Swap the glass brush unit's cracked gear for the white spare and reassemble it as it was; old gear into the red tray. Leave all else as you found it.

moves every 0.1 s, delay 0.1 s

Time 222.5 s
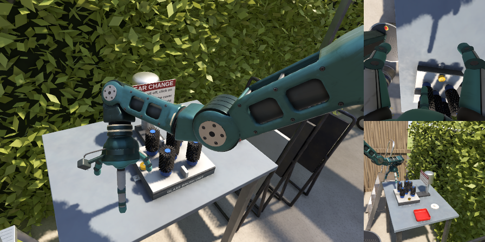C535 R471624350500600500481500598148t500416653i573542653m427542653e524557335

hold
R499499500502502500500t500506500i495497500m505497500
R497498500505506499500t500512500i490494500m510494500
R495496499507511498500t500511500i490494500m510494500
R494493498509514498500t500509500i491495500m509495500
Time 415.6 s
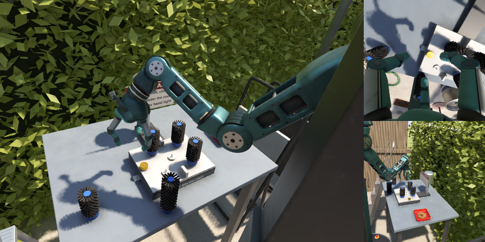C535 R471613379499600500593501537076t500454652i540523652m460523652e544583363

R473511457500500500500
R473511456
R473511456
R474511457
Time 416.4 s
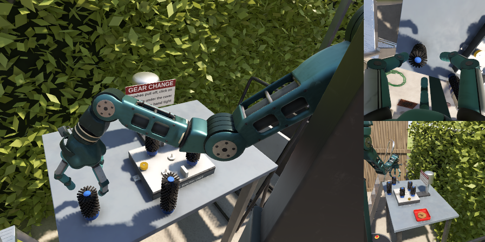C535 R449622345500600500593500537076t500454652i540523652m460523652e531576347

hold
R500500500
hold
hold
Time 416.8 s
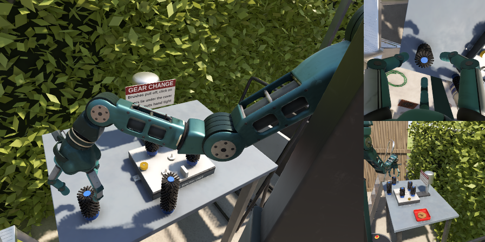C535 R448623343500600500593500537076t500454652i540523652m460523652e530575346

R500512500t500503500i498499500m502499500
R500526500t500505500i496498500m504498500
R501536500
R500539500t500504500i496498500m504498500
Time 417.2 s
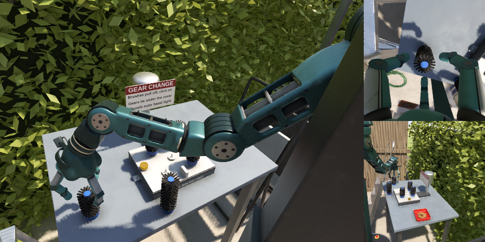C535 R448630343500600500593500537071t500457652i538522652m462522652e530575346

R500536500500500500500t500504500i496498500m504498500
R500528500t500504500i496498500m504498500
R500516500t500504500i496498500m504498500
Rt500504500i496498500m504498500
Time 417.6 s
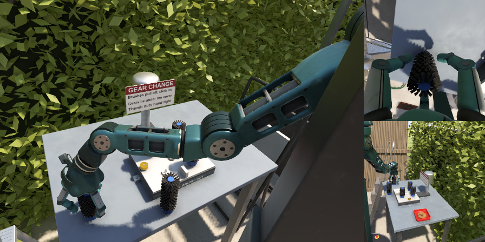C535 R448644343500600500593500537061t500462652i534519652m466520652e529574346

Rt500504500i496498500m504498500
Rt500504500i496498500m504498500
R501500500t500504500i496498500m504498500
Rt500504500i496498500m504498500
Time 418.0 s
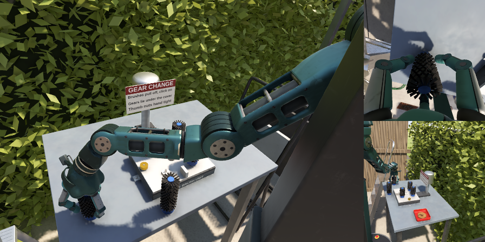C535 R448644343500600500593500537051t500467652i529517652m470517652e529574346

Rt500504500i496498500m504498500
R500498500t500499500i501500500m501499500
R500490500t500512496i485491494m515491494
R500483500t500525489i470483483m530483483
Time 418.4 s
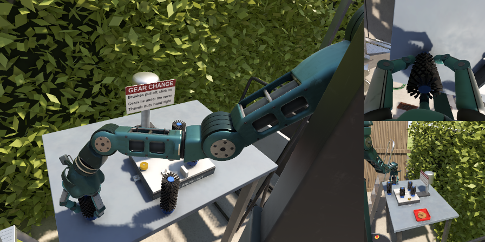C535 R448644343500600500593500537047t500469652i528516653m473516653e529574346

R499486500t500534482i460477472m539477472
R500494500t500532483m538478473
Ri461478474
hold
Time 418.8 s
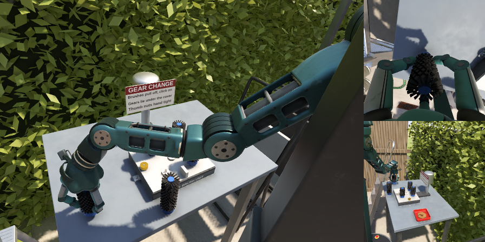C535 R448639343500600500593500537042t500472651i526515651m474515651e530575346

R502499502
R511496508
R523492516
R534489524
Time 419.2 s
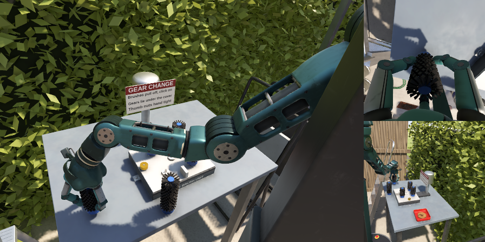C535 R451638345500600500593500537042t500472651i526515651m474515651e532577346

R542487530
R545486532
R545486532500500500500
R544486532
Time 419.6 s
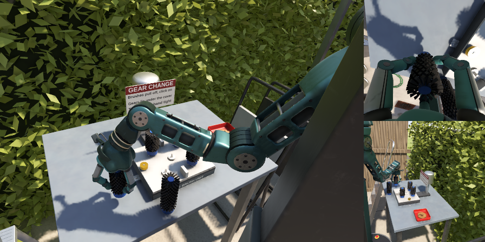C535 R469632357499600500593501537042t500472651i526515651m474515651e547587350

R544486531
R545486532
R544487532
R541491529
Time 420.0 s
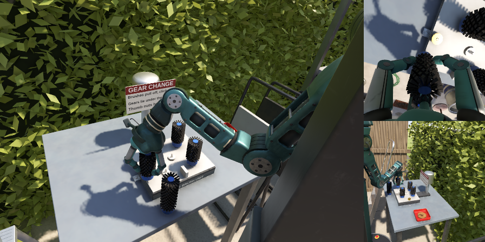C535 R488627370498600500593501537042t500472651i526515651m474515651e561592353

R535497525500500500500
R521506515
R507512506
R500512501
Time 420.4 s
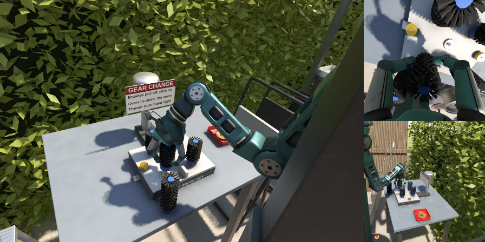C535 R500627378498600500593502537042t500472651i526515651m474515651e570595353

R499509500
R500505500
R501502500
hold
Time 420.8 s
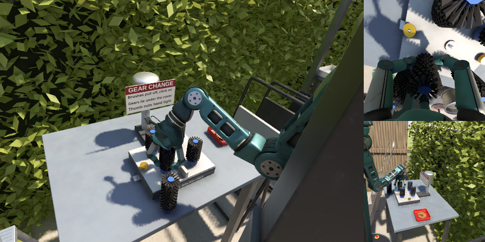C535 R500630378498600500593502537042t500472651i526515651m474515651e571595353

hold
R500506499
R499513500
R500518500
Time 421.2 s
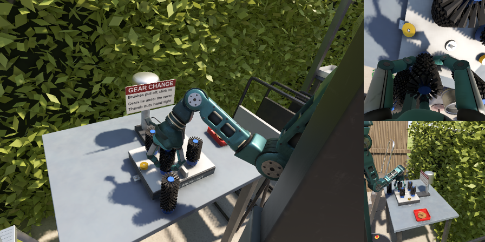C535 R500632378498600500593502537042t500472651i526515651m474515651e571595352

R501521500
R501521500
R501519500
R500510500
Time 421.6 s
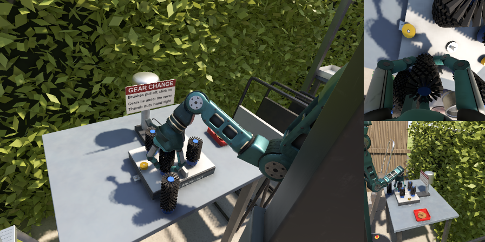C535 R500633378496600501593503537042t500472651i526515651m474515650e571595352

R500502500
R500499500
R500497500
R501497500
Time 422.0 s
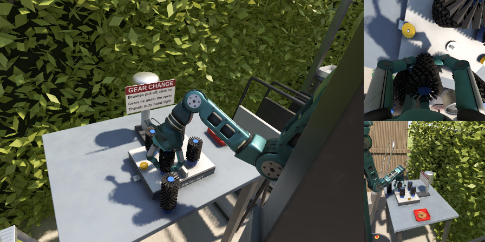C535 R500632378498600500593501537042t500472651i526515651m474515651e571595352

hold
R500497500
hold
Rt500524489i470482483m530483483
R500498500t500508497i489493496m511494496
R500499500t500499500i500500501m500500501
Rt500499500i501500500m499500500
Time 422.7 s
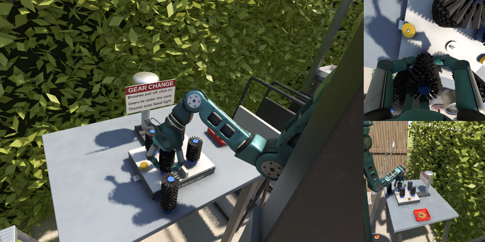C535 R500632378498600500593501537043t500471651i526515652m474515651e571595352

Rt500499500i501501500m499501500
Rt500499499i501501499m499501499
Rt500494500i505503500m496502500
Rt500490501i509505500m491505500
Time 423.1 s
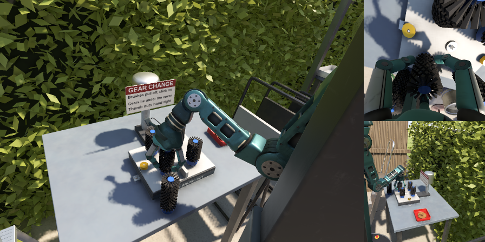C535 R500632378498600500593502537049t500468651i529516652m471517651e571595352

R501499500t500490501
R501496500m495503501
R500490500
R500481500
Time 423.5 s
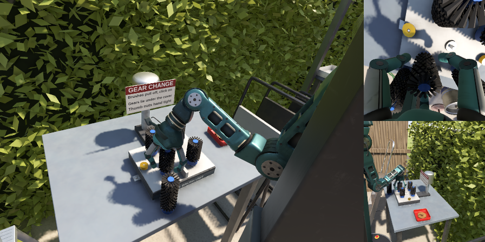C535 R500631378498600500593502537068t500458652i537521652m463521652e571595352

R500471500
R500460499
R501455495
R504467477500500499500
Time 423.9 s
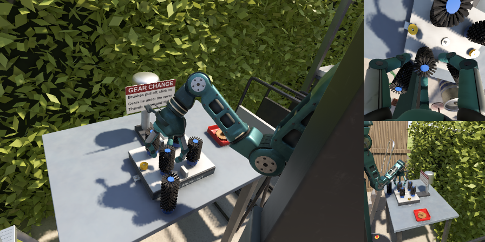C535 R500617378498600500593502537069t500458652i537521652m463521653e567594355

R507483459
R510493449
R510497449499500499500
R508504461
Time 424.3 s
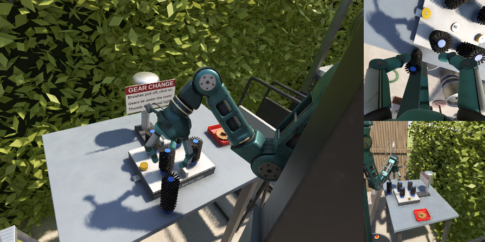C535 R503610361499600501593501537069t500458652i537521652m463521653e567594351

R505510475
R502508488500500499500
hold
hold
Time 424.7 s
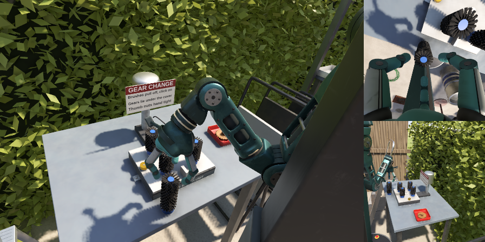C535 R504612351500600501593500537069t500458652i537521652m463521653e571595346

hold
R500514500t500502501i498499501m503499500
R499528500t500504501i496498501m504497500
R500533500t500505500m504497500
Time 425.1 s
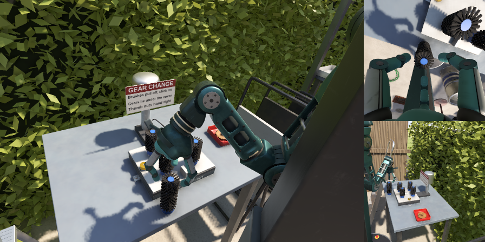C535 R504616351501600500593499537067t500459653i536521652m464521653e572596346

R500529500t500506500i495497500m505497500
R500518500t500506500i495497500m505497500
R500507500t500505500i495497500m505497500
Rt500506500i495497500m505497500
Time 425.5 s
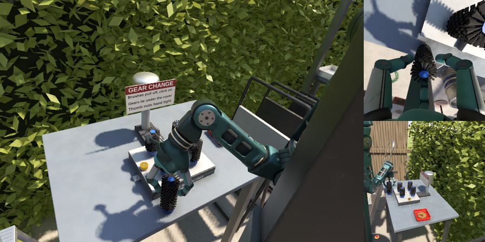C535 R504626351501600500593499537053t500466653i531518653m470517653e578597345

Rt500506500i495497500m505497500
Rt500500499i495497500m505497500
Rt500507497i492496497m508496497
R500500500t500520492i477487488m523487488
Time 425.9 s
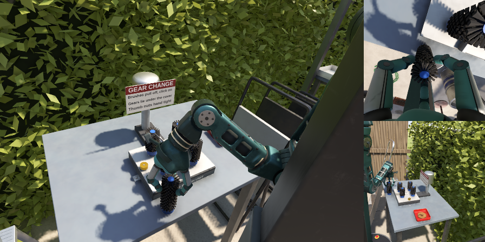C535 R504626351500600500593500537046t500468653i527515653m473515653e579597344

R500498500t500532485i464479476m536479476
R499490500t500535482i461477472m539477472
R499482500
R500485500
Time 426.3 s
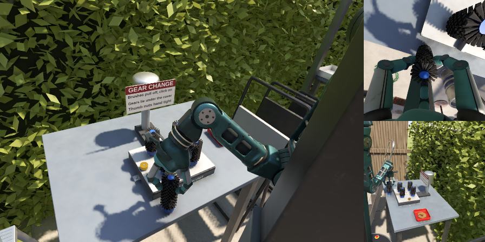C535 R504624351500600500593500537042t500470652i525515652m475514652e578597345

hold
hold
R500499500
R500497500
R502486502
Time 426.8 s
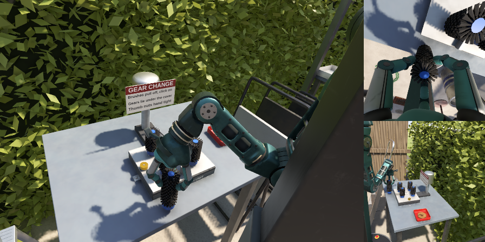C535 R504621351500600500593500537042t500471652i525515652m475514652e576596345

R505475508500501500500
R512470521500505501500
R520473533500508501500
R526478542500509500500
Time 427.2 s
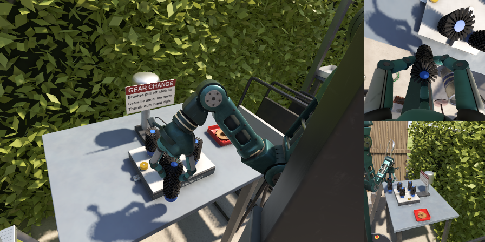C535 R506613355500600500594500534042t500471652i525515652m475514652e573596347

R526484544500509500500
R518494539501508500500
R507502533501507500500
R494504530501507499500
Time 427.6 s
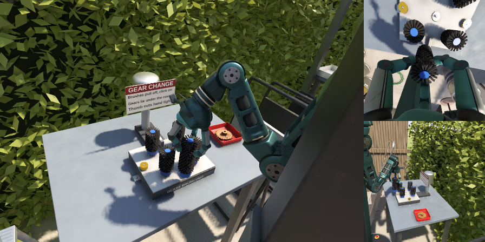C535 R517606372498600500598502522042t500471652i525515652m475514652e574596351

R484502529501507499500
R480501530500506500500
R480501531500506500500
R481500530501507500500
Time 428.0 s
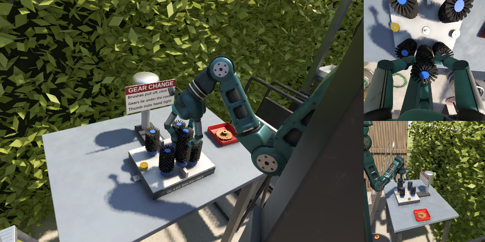C535 R512608385499600500599501513042t500471652i525515652m475514652e569594357

R482501527501507500500
R488505518
R495509508500502501500
R499510502
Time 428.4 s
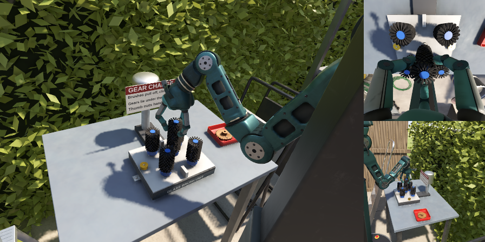C535 R505609397500600501600500504042t500471652i525515652m475514652e563591363

R501508500
R500504500
Ri462476472m538477473
Ri462476472m538477473
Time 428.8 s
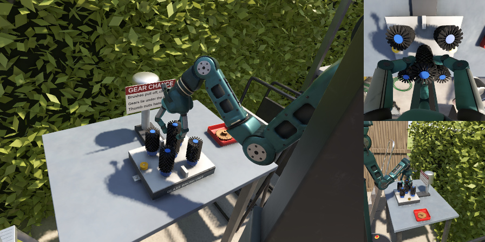C535 R504612397499600501600501503042t500471652i525515652m475514652e565592362

Ri462476472m538477473
R501500500i462476472m538477473
R501506500i462476472m538477473
R500513500i462476472m538477473
R500517500i462476472m538477473
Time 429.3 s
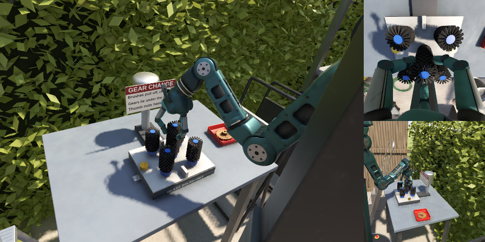C535 R504614397499600501600501503042t500471652i525515652m475514651e565592361

R501520499i462476473m537477474
R501520500
R501518500
R500510500
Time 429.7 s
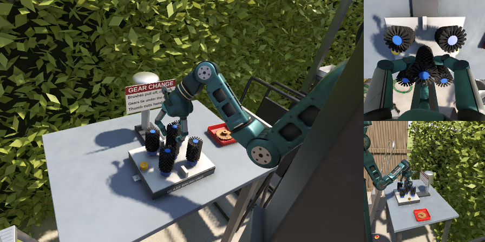C535 R504615397497600502600503503042t500471652i525515651m475514650e566592361

R500501500
R500498500
R500496500500500499500
hold
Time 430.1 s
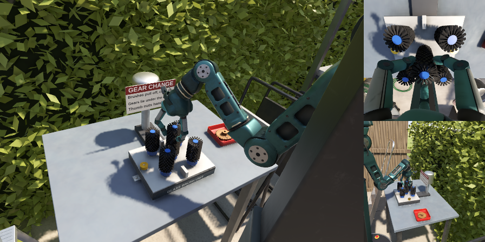C535 R504615397499600501600501503042t500471652i525515651m475514651e566592361

hold
R500498500t500526488i469482482m531482482
R500499500t500509497i488493496m511493496
Rt500499500i500500501m500500501
Rt500499500i501500500m499500500
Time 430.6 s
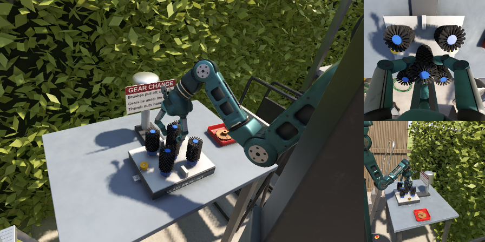C535 R504615397499600501600501503043t500470652i526515652m475515652e565592361

Rt500499499i501501499m499501499
Rt500499499i501501499m499501499
Rt500495500i505503500m496503500
R500499500t500490501i510506500m490506500
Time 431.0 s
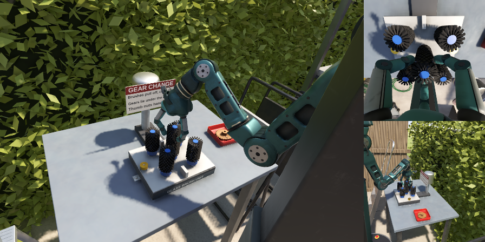C535 R504614397499600501600501503048t500467652i528516652m472516652e565592361

R500495500i508505501m491505501
R501490500i505503500
R501482500t500498500
R499474499
